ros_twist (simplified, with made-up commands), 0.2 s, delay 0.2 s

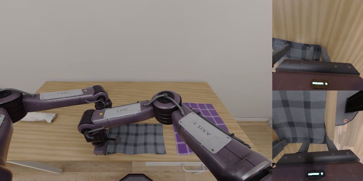R 318 171 839, 2 -1 -100, -100 -1 -2, 55. L 453 171 840, -1 0 -100, 100 1 -1, 25. Base. Head 0 45. Camera 137 3 1478, 70 0 -71, 0 -100 0

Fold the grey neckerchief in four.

right_twist: {linear: {x: 0.000, y: -0.001, z: -0.011}, angular: {x: 0.03, y: 0.00, z: 0.00}}
right_gripper: {position: 0.052}
left_twist: {linear: {x: -0.002, y: -0.002, z: -0.012}, angular: {x: 0.00, y: 0.00, z: 0.00}}
left_gripper: {position: 0.025}
cmd_vel: {linear: {x: 0.000, y: 0.000}, angular: {z: 0.00}}
head: {pan: 0.00, tilt: 0.00}
